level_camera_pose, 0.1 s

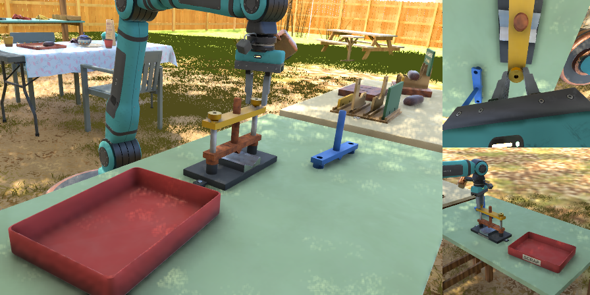R 99 214 935, 1 100 0, -94 1 33, 29. Base. Camera 372, 2 35 94, 100 -6 0
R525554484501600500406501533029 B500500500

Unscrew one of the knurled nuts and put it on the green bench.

R525554484500600499402500479000
